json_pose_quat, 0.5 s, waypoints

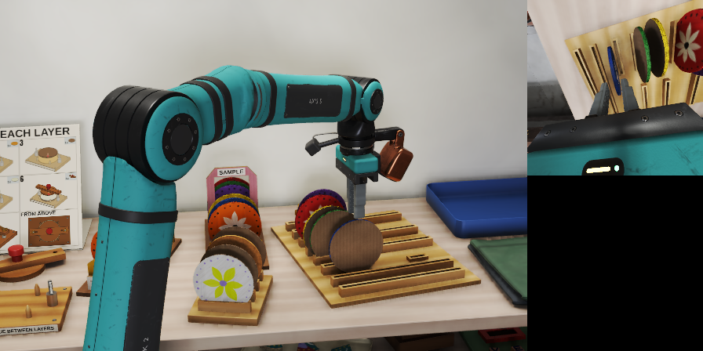R 589 -456 146, 0 0 -100, 98 18 0, 22. Camera -861 -190 716, 95 -6 -32, -7 -100 -3
{"arm": {"position": [0.589, -0.456, 0.146], "rotation": [0.001, 0.639, 0.770, -0.001], "gripper": 0.022}}

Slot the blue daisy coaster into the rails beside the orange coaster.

{"arm": {"position": [0.590, -0.456, 0.114]}}
